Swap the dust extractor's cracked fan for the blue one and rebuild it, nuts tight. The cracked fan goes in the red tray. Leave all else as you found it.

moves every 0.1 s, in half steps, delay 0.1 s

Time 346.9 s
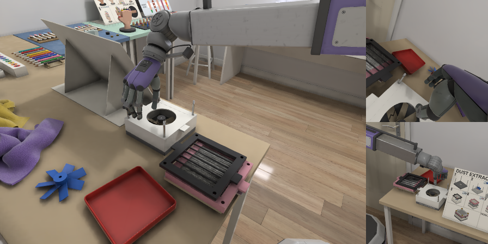C535 R478584384501600491445493417053t515513622i521581623m504581623r488582620l473583606e510533400

R500544500
R502552499
R502546499501502502500
R502534499
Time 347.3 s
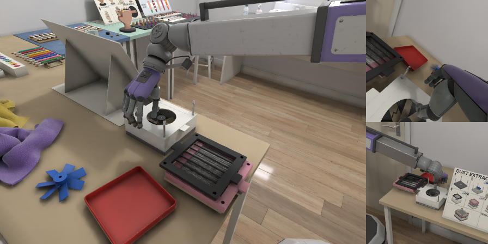C535 R477593384501600491445493417052t515514622i521581623m504581623r488582620l472583606e510539400

R503518501
R503508501
R503502501
hold
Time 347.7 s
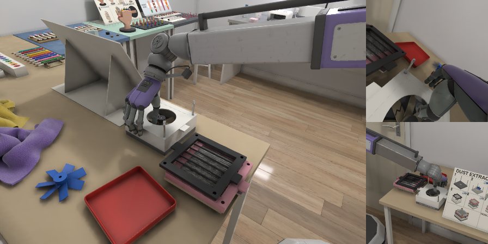C535 R477598384500600491444493417052t515514622i521581623m504581623r488582620l472583606e510544400

hold
Rt500502500i500498500m500497500r500497500l500503500
R502498499t500505500i500496500m500495500r500495500l500501500
Ri500496500
Ri500495500m500495500r500495500l500497501
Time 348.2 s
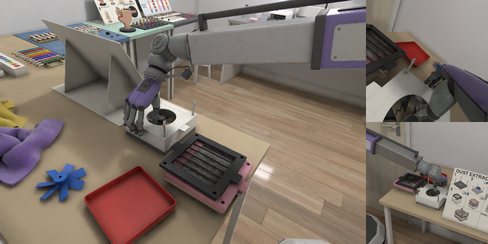C535 R477598384500600491444493417047t515516622i521578623m504578623r488579620l472585606e510544400

Ri500495500m500495500r500495500l500496501
Ri500494500m500495500r500495500l500495501
Rt500501500i500494500m500495500r500494500l500495501
Rt500503500i500494500m500495500r500494500l500496501
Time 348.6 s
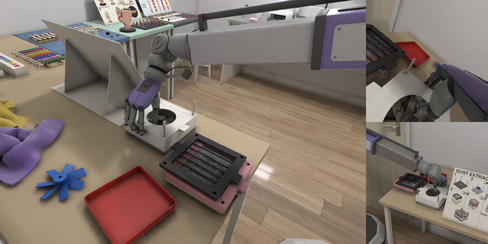C535 R477598384500600491444493417038t515519622i521572623m504572623r488573620l472580607e510544400

Rt500504500i500494500m500495500r500494500
Rt500505500m500495500r500494500l500495501
R503498501t500505500i500499500m500495500r500494500l500495500
Rt500505500m500501500r500494500l500495500
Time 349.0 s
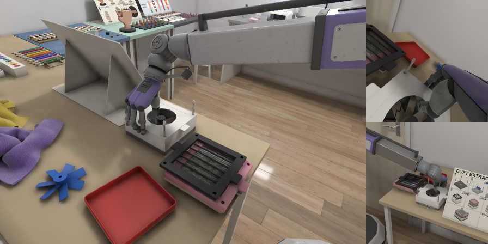C535 R477598383500600491445493417028t515524622i521567623m504566623r488566620l472574608e510544400

Rt500502500m500501500r500499499l500495500
Rt501511497i500490498m500496498r500496499l500493500
Rt502524491i499482496m500491497r500494498l500491500
Rt504535484i499476493m501487496r500493498l500492500
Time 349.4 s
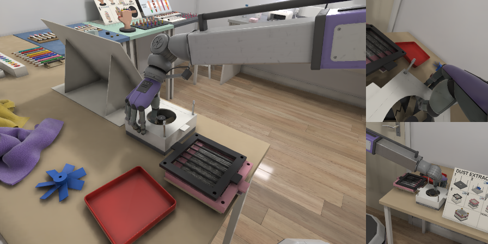C535 R477598383500600491445493417026t516526622i521567623m504567623r488565620l472568608e510544400

R503498501498500501500i499477493r500492498
R504498502491500505500t503534484i499477493l500499500
R504500502486500508500i499477493m500489496r501493498l501498500
R504500502485500509500t502532485r501492498
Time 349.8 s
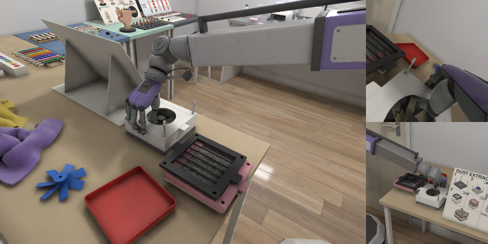C535 R477599383497599487445487417021t517529621i520565623m504565623r487564620l472563608e510546401

R503500501486500508500
R503500501486502508500t501530487i499477493l501495499
R504500502486502508500
R502500503486500508500
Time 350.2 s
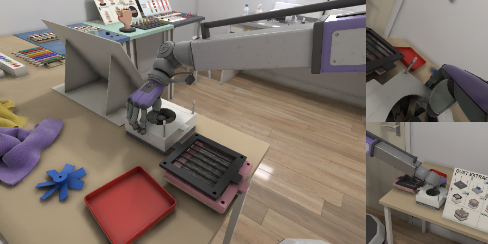C535 R477599383490597476446474420017t517531620i519563623m504562622r487562620l472562608e513550405

R501500502490500506500i501478493r501493498l501499500
hold
R502498499
Rt501528487l500497500
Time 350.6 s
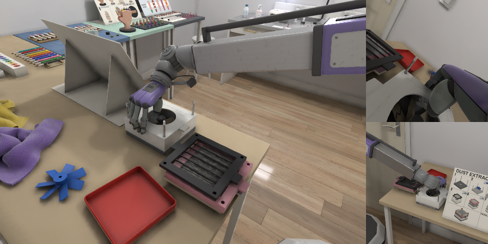C535 R477599383486595471448468421016t516531620i519563623m504562622r488561619l472562608e514553407

hold
Rl501496499
Rt500528488l501498500
hold
Rm501493497l501497500
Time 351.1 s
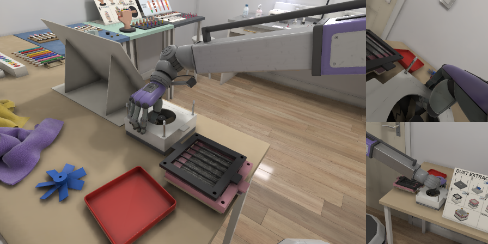C535 R477599383486595471448468421016t516531620i519563623m504562622r488561619l472562608e514553407

hold
Rl500498500
R502498499
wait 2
R502498499
R502496499503498501500
R502492499505498501500t499527488r501493498l501498500
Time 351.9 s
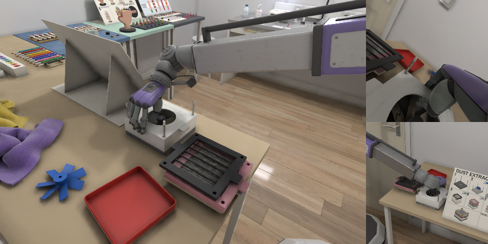C535 R476599382486595471448468421016t516531620i519563623m504562622r488561619l472561608e514553407

R502488499505498501500
R502486499504498500500
R502488499
R503492501
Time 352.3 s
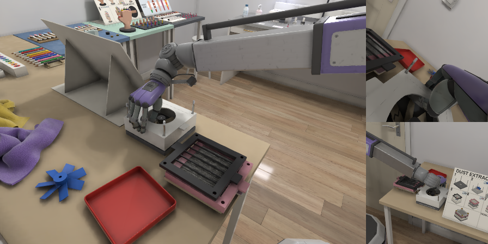C535 R476598382486595474449470419016t516531620i519563623m504562622r488561620l472561608e514551406

R503494501
Rt498527488
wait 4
R503494501t497527489r500492497
R503490501
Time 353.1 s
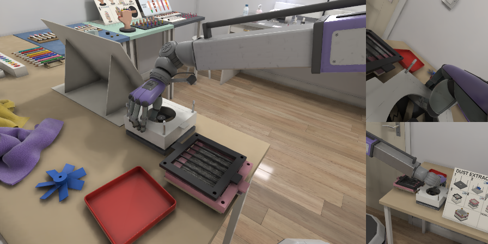C535 R476597382486595474449470419016t516531620i519563623m504562622r488561620l472561608e514550406

R503480501
R502470499501500502500
R502460499
R503454501
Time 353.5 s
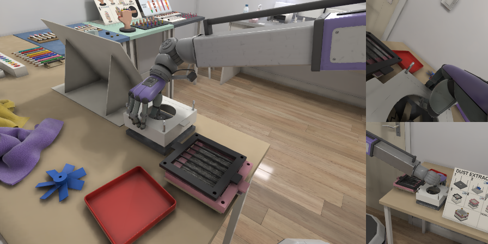C535 R476594382485595474449470419017t516530620i519562623m504561622r487560619l472560608e515548406

R503450501
R503450501
R502450499
R502450499
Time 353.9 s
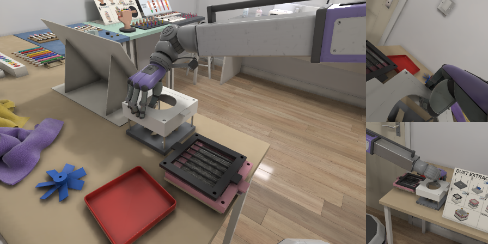C535 R477584382485595474449470419017t516530620i519562623m504561622r487560619l472560608e515539406

R502452499t496527489m500494498
R503452501
R503456501
R503458501
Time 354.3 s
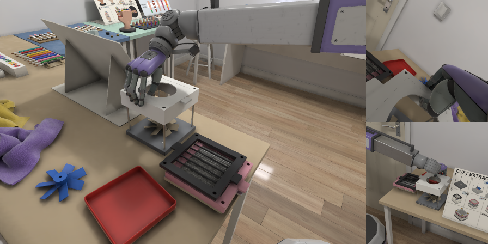C535 R477575382485595474449470419017t515530620i519562623m504561622r487560619l472560608e515531405

R503470501
R503482501
hold
hold
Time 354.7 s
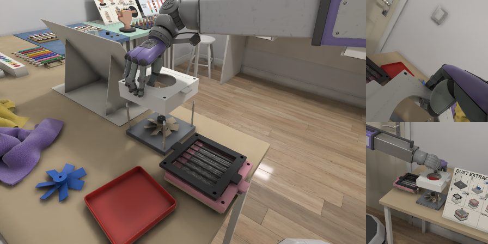C535 R477569382485595474449470419017t514530621i519562622m504561622r487561620l472561608e515526405

hold
R502496499500500500500
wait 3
R503496501502504499500
R504494500501508497500
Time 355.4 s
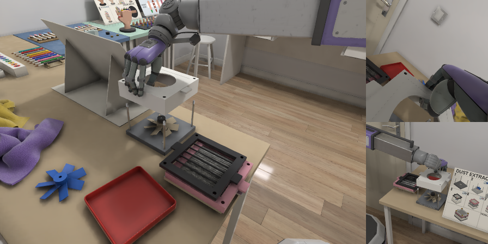C535 R476568382485595474449470419017t514530621i519562622m504561622r487561620l472561608e515526405

R508492498501514497500
R511492498502522499500
R511494498500530500500i501480493m500495498r502492497l500498500
R512496497500534500500
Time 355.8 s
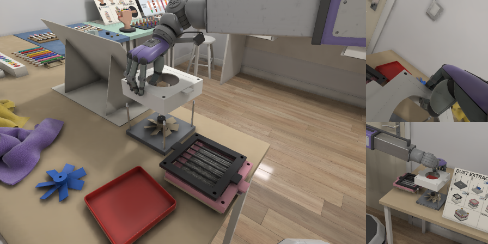C535 R478568382483596476439471427017t514530621i519562622m504561622r487561620l472561608e519525403

R511498495500536500500
R511496495503536501500i500483495
R511496495503536501500
R514496496502536499500
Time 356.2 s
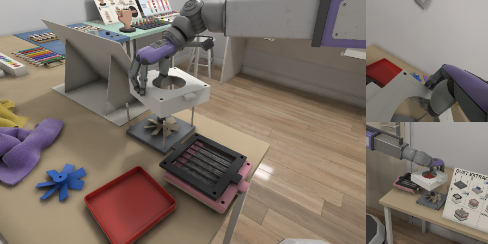C535 R479568381477596481422470445017t514529621i522561623m503561622r488561620l472561608e529525396

R514498496500536500500t499528489i498485495
R513498494500536500500
R511498495503536501500
R511496495502536499500
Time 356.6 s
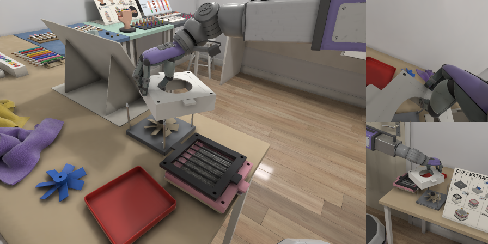C535 R481568381473595487410470468017t513529621i521560622m503561622r488561620l472561608e538524387

R511498495502536499500
R511498495502536499500t501529489i500484495m500496498
R511498495500536500500
R511496495500536500500
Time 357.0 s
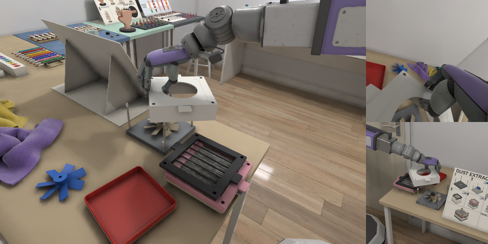C535 R483568380471596495405471493017t514529621i522560622m503561622r488561620l472561608e544524377

R511496495502536499500i498486496
R511496495502536499500
R510498494502536499500
R509498495502536499500
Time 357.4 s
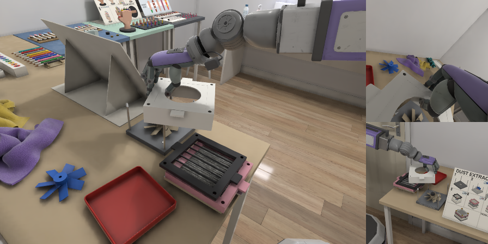C535 R485568380471596503406471519017t514529621i522560622m503561622r488561620l472561608e548524366

R510498496502536499500t501529489i499485495
R510498496500536500500
R510498496500534500500
R510498496501536497500
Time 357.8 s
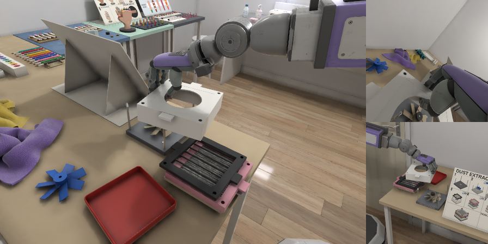C535 R486568379472595511415470542017t514529621i522561622m503562622r488561620l472560608e549524357

R510500496501536497500
R510498496502536499500
R510498496502536499500
R510498496501538497500t501527489i498484495
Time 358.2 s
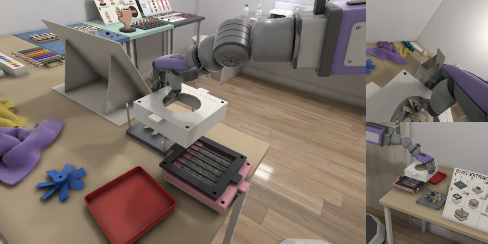C535 R488568378475595518428470563017t514530621i522561622m503562622r488561620l472560608e547524348

R509498499499538498500
R509498499499538498500
R511498498501536497500i499482494
R510498496501536497500
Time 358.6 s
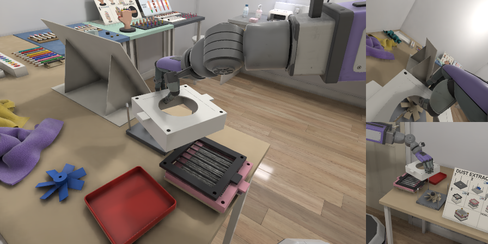C535 R490568378481595523448470580017t515530621i521562623m503562622r488561620l472560608e542524341

R511498498502538499500
R509498499500538500500
R509500499499536498500
R510500496499536498500
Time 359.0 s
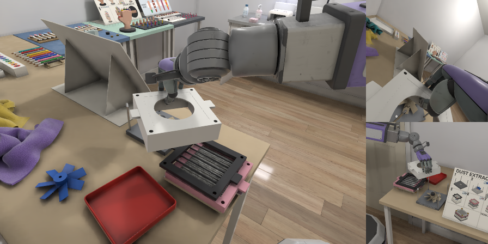C535 R491568377487595528471469591017t515530621i521561622m503562622r488561620l472560608e535524335

R510498496499536498500
R508498498499536498500
R509498499498538497500
R509498499498538497500
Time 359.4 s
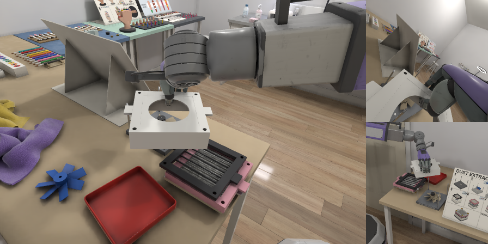C535 R493568376495595531495469595017t515530621i521561622m503562622r488561620l472560608e527525332

R509498499499536498500
R508498498499536498500
R508498498497536499500
R509498499497536499500t502527490m501496499
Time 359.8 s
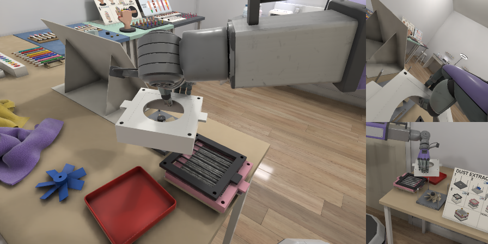C535 R495568376504595531521469593017t515530621i521561622m503562622r488561620l472560608e517525331

R511498498499536498500
R509498499499534498500
R506498499499522498500
hold
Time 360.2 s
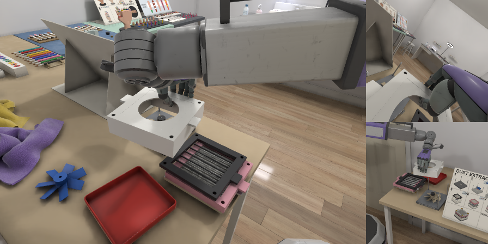C535 R497568375511595529543469585017t515530621i521561622m504562622r488561620l472560608e508525333

R503498501498502501500
hold
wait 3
R503496501498500501500
R504496502
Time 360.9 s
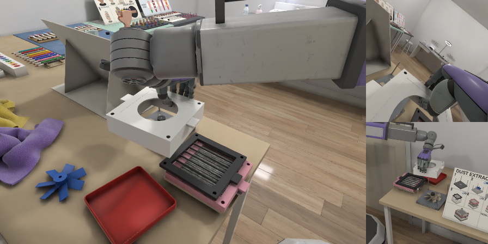C535 R497569375512595528544470584017t515530621i521561622m504562622r488561620l472560608e507525333

hold
Rt501527489l501499500
hold
hold
R514498496498510501500
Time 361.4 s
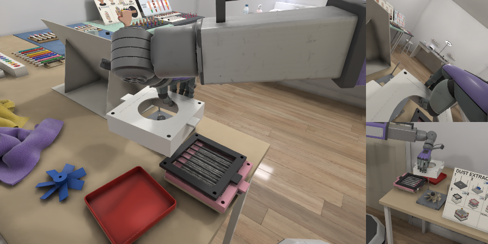C535 R497568376512595528544470584017t515530621i521561622m504562622r488561620l473560608e507525333

R530498491498518501500
R548498487498518501500
R564500482498512501500
R577500476
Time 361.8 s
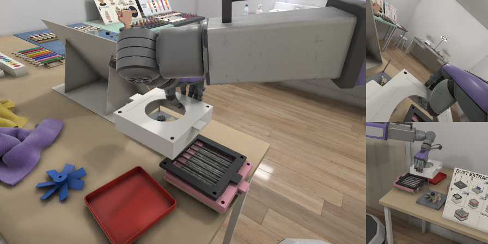C535 R504569373514595526553470579017t515530621i521561622m504562622r488561620l473560608e509525333

R583502475
R580510474
R573522477
R558542483
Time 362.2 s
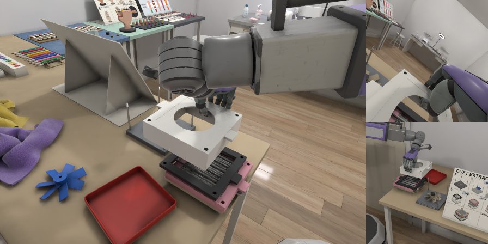C535 R521571368514596526554471579017t515530621i521561622m504562622r488561620l473560608e525526329

R542558488
R526564493
R516560495
R509546499
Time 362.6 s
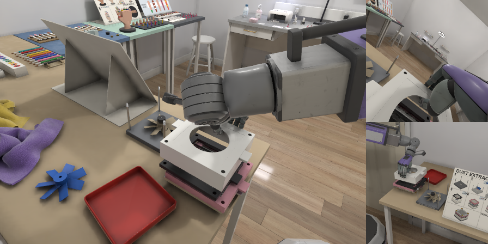C535 R528583365514595526554470579017t515530621i521561622m504562622r488561620l473560608e533535326

R504530500
R503516501
R503506501
hold
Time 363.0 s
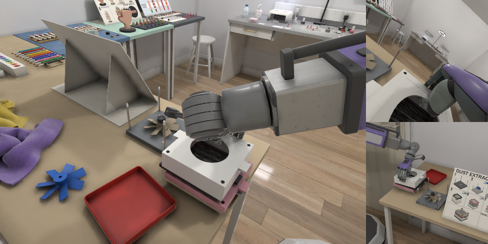C535 R529590365515595526554470579017t515530621i522561622m504561622r488561620l473560608e534542326

hold
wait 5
R501500502500500500500t501514496i499491498m500498499r500495498l500499500
Rt500499500i500499500m500499500r500499500l501500500
Ri500501500m500501500r500501500l500501500
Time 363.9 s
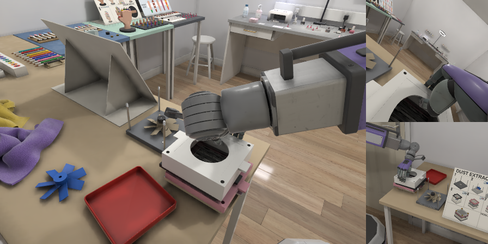C535 R529590365515596525554470579018t515529621i521562623m504562622r488561620l473560608e534542326

Rm500501500
Rt500501500i500501500m500502500r500501500l500502500
Rt500500499i500501500m500502500r500502500
Rt500496500i500506500m500505500r500505500l500504500
Rt499491500i500513499m500510500r500510500l500509500
Rt499488500i500513499m500513500r500514500l500517499
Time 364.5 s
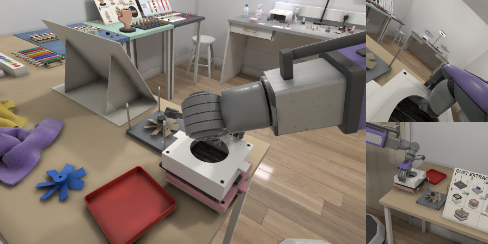C535 R529590365515596525554471579024t516526621i521565623m504565623r488564620l473563608e533542326

Rt500488501i500512500m500513500r500514500l499518498
Ri500508500m500510500r500511500l500512498
Rl500507498
Rt500499500l500503499
